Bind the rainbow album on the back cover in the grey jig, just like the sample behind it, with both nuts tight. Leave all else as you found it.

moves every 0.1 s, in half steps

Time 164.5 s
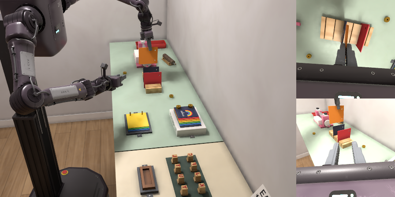C530 R464664592546518587589486456028e391627472 L500667688513599494526491404002e421571702

L458492373472458517500
L458492370474458518500
L456494372474458521500
L456494372475458524500
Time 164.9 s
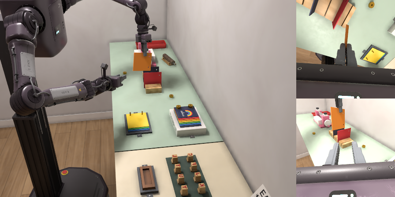C530 R464664591546518587589486456028e391627471 L491666660504597477556479420002e422574702

L456492372476458525500e521510488
L458492373476460525500e524508485
L460492377478462526500e523512482
L466494396482468524500e523512482
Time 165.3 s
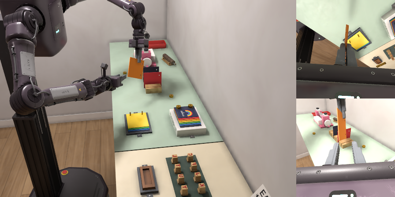C530 R464664591546518587589486456028e391627472 L482664633496592461581481445002e426576699

L474494425488478519500e519514484
R502500507e512504504 L485494456492486511500e512508491
R508502519 L492498484
R516504535
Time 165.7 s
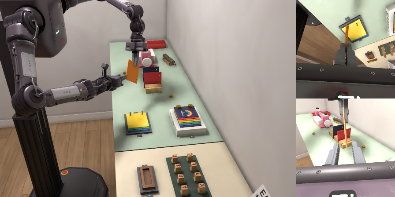C530 R465664593546518587589486456028e392628473 L479664622492589454589485456002e428578698

R524510548
R523510550
R518506539
R510504523
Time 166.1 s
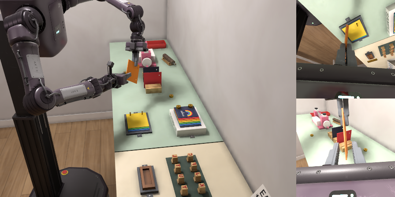C530 R470666603546518587589486456028e398634481 L479664622492589454589485456002e428578698

hold
hold
hold
R498498499
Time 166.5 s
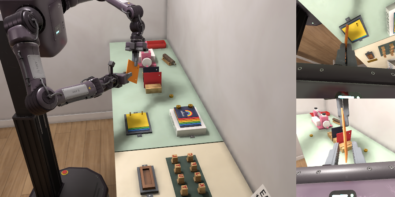C530 R471667604546518587589486456028e398634482 L479664622492589454589485456002e428578698

R498498499500500500472
hold
hold
hold
hold
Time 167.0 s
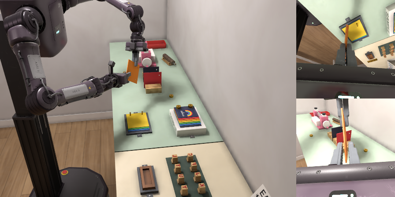C530 R471667604546518587589486456005e398634482 L479664622492589454589485456002e428578698

hold
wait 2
L497498498500500500526
hold
hold
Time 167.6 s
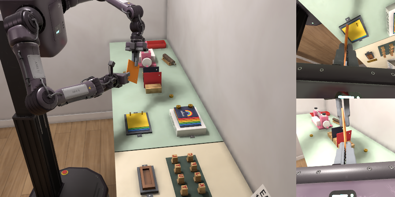C530 R471667604546518587589486456002e398634482 L479664622492589454589485456013e428578698

hold
L498498499
hold
R498502496 L499494502
R496508492 L499486504
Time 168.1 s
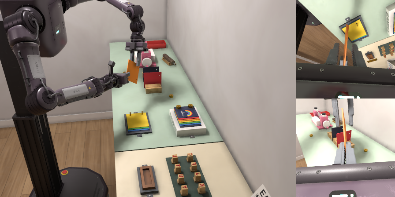C530 R471667604546518587589486456002e398634482 L479663622492589454589485456028e428578698

R496520479504502508500 L500482503501500498500
R499534462512502524500 L503484492503498492500
R502546444520504540500 L505500474507498488500
R507554430528506556500 L506526449509496482500
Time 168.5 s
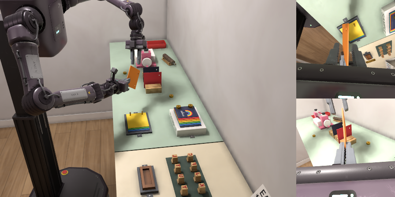C530 R471674597544519588589505454002e395634480 L480661621497590457588482457028e428577698

R512560424534508568500 L507544430512496477500
R515562421535508574500 L510552427514494475500
R512560421533506575500 L510552427514494475500
R511558423531506576500 L508552426514494475500
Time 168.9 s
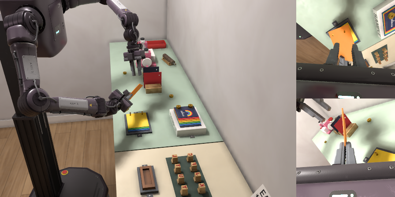C530 R474688580539519590568561458002e392634479 L483672606514593466586471457028e437582690

R511560426528508576500 L507552428515494474500e555526431
R512560424528510576500 L507552428515494474500e553528423
R511556433525508569500 L507550428514496475500e548534413
R508550446521506556500 L507552428514496475500
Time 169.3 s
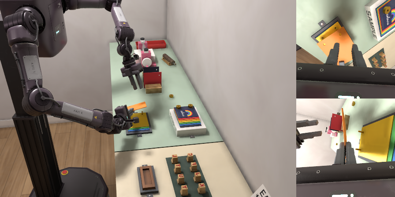C530 R477701564533520592520594472002e396635482 L485684589533592477581460457028e448589673

R505538466512504537500 L509550432514494475500
R502526484505502516500 L507548435515494476500
R500512497501500506500 L504538445513496480500
R496504502 L502526461508498486500
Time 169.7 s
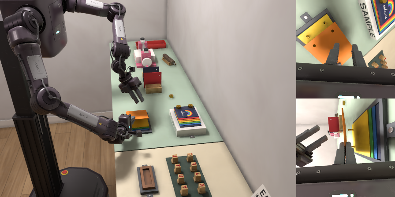C530 R478707558531520593503598478002e401636486 L487695575549587488575451455028e453598652

L500514480504498491500
hold
hold
hold
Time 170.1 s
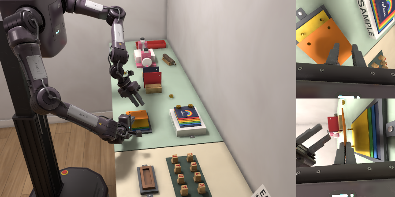C530 R478708559531520593503597478002e401636486 L487697572552585490573449455028e453601647

L499498502
hold
hold
R498498503 L499500504
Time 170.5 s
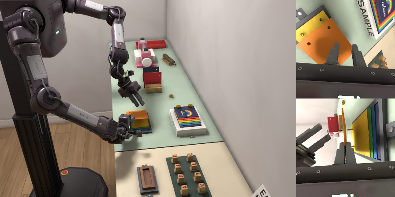C530 R478708559531520593503597478002e401636486 L487697572552585490573449455028e453601647

hold
hold
L498498503
hold
R498496503
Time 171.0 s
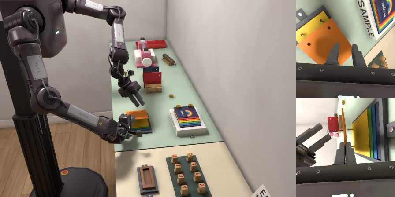C530 R478708559531520593503597478002e401636486 L487697572552585490573449455028e453601648

R497498510
R497500518
R496502525501502498500
R498504526
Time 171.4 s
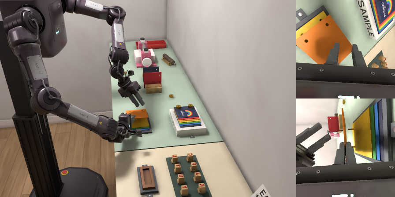C530 R478708562532520593503598478002e400637487 L487697572552585490573449455028e453601648

R496506519500502500500
R497506510
R498508503
R499508502
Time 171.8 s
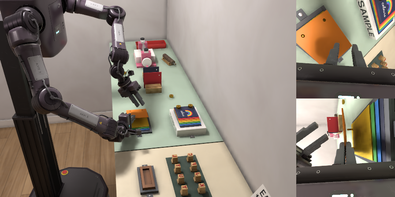C530 R478710565533520592503598478002e401638489 L487697572552585490573449455028e453601648

R499510502
R499512502
R498512503
R496510502
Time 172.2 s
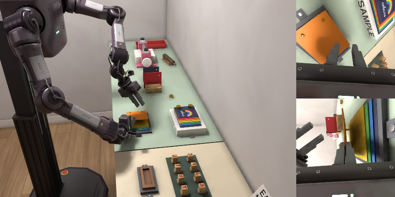C530 R478713565533519593503598478002e402638491 L488697572552585490573449455028e453601648

hold
hold
hold
R499498502500500500515
hold
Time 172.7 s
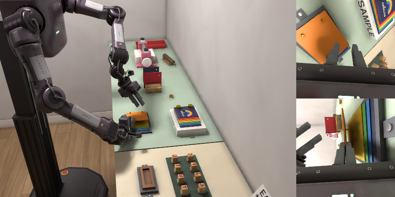C530 R478714564533520592503598478002e403639492 L487697572552585490573449455028e453601648

hold
hold
hold
hold
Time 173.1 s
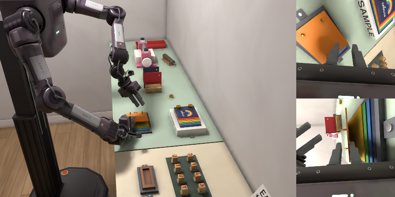C530 R478714565533520593503598478017e403639492 L487697572552585490573449455028e453601648

R496500502497500500500 L499496512502502501500
R498504503493500502500 L502494527505506504500
R500504497490500503500 L509490554509514504500e503468535
R500502487493500502500 L516486585514520505500e502452554
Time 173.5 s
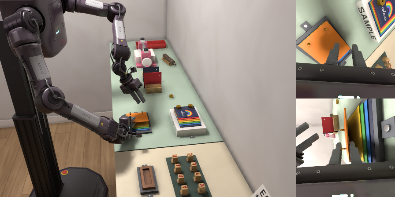C530 R478714564532524591501596474017e402638491 L489695581549587491571454447028e454597652

R500500473494500501500 L518482606517524508500e495446569
R501494463 L519482614519528512500e487448573
R499474464 L522482617519530512500e483446570
R495450474499498494500 L520480616517530510500
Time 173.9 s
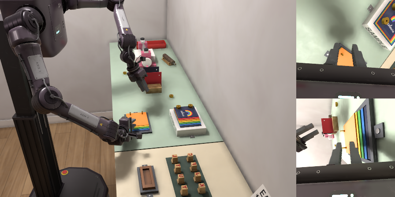C530 R479711557532526591502596472017e401636487 L494692605541591493560468427028e451585668

R487434498493496480500e466478452 L519480614517530510500
R481426526486494459500e461478455 L519480617517530510500e467472560
R475426549483490442500e464482465 L521480618516530512500e464486558
R475428559479488432500 L521482618516530512500e468486549
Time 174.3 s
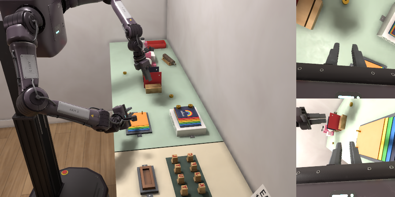C530 R475696563535525590535586463017e393631477 L499688631531595497544482412028e443578683

R476428565476490429500 L524482618514530511500e467490540
R476428565474490428500 L523480615513532512500e472494534
R475428564474490428500 L520482613513532512500e477500528
R473428562473490430500 L518484609512530511500e484500518
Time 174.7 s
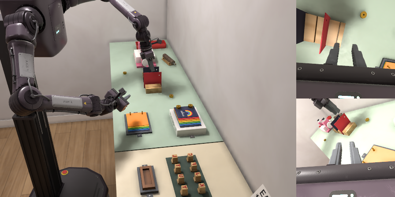C530 R470680577541522589576546454017e389628472 L504684656522598500523494403028e436576691

R473430562471492428500 L515496594510526510500
R473430562469492429500 L512512567508520506500
R476438555473492440500 L507524538505512504500
R484452538479494454500 L502524514503504502500
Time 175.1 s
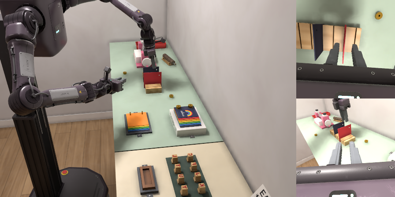C530 R465666590546519587589495454017e389627472 L507687670517598501511499401028e436577692

R489472522489498472500 L497518500
R492488507497498488500
hold
R497498498500500500500
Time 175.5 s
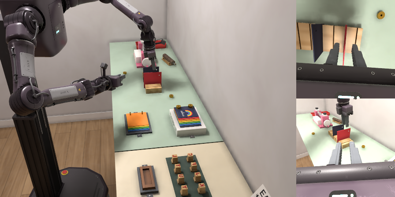C530 R464664592547518587588485455017e389628472 L506689669517599502511500401028e436578691

L498498499
R498500499
hold
hold
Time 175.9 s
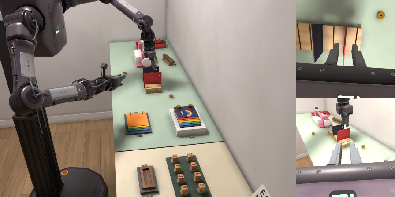C530 R464664592547518586588485455017e389628472 L507689670517599502511500401028e436578691

R498500496 L498498496
hold
L497498498
hold
hold
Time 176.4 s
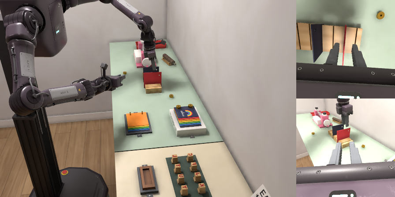C530 R464664592547518586588486455017e389628472 L507689669517599502511500401028e437578691

R498500499500500500511 L496510499
L497524498
L498536499
L498542499
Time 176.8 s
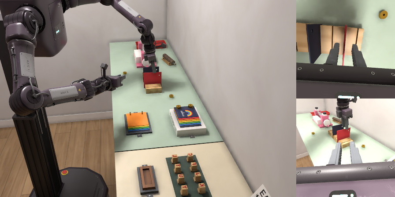C530 R464664592547518586588486455025e389628472 L507696669517599502511500401028e438581689

L496538499
L497526498
L498512499
hold
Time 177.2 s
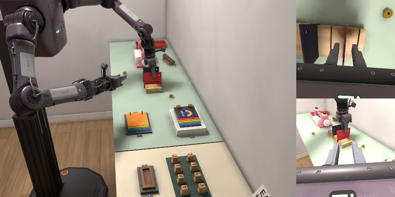C530 R464664592547518586588486455028e389628472 L507701669517599502511500401028e439585687

L497498498
R497498498
L498498499500500500472
hold
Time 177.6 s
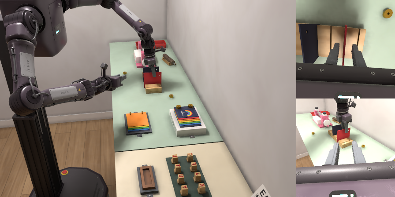C530 R464664592547518586588486455028e389628472 L507701669517599502511500401028e439585687

hold
hold
hold
hold
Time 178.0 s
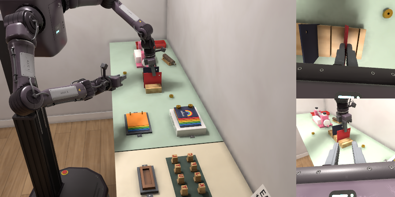C530 R464664592547518586588486455028e389628472 L506701669517599502511500401002e439585687

hold
hold
L498496496
L498488496
L498474496
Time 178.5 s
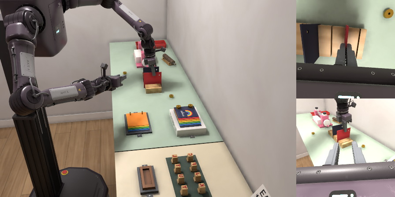C530 R464664592547519586588486455028e389628472 L506700669517599503511501401002e439584687

L498448496
L497424498
L497400498
L494386495497498500500e480448520
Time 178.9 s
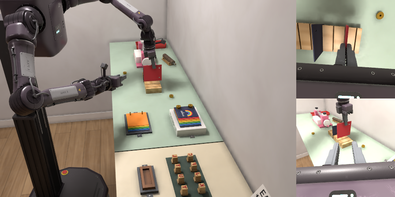C530 R464664592547518586588486455028e389628472 L507688669517598502511500401002e435577692

L484394478492488504500e481452516
L471416456484476508500
L454448425474460515500
L440472397465444523500
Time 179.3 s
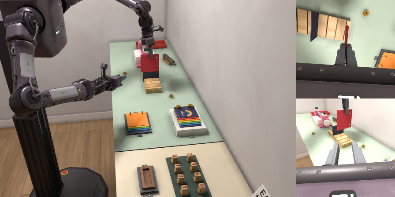C530 R464664592547518586588486455028e389628472 L501667659513599492528489405002e430570696

L430486384463438529500
L429488381462438534500
L430488384465440536500e502516501
L433488389468444539500
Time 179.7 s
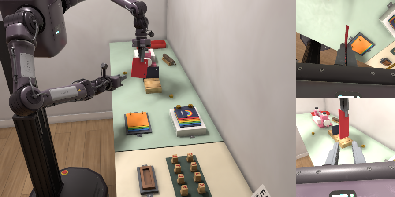C530 R464664592547518586588486455028e389628472 L486664634498595468572479433002e429574697

L448492413476456532500
R499500502 L465496443484472521500
R506502512 L482496471492486511500
R512504527
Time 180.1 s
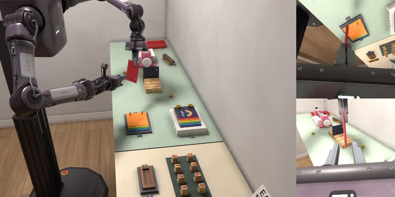C530 R465664593547518586588486455028e390629473 L478663621491589455588486455002e429577698

R521508541
R525510549
R522508544
R513504532
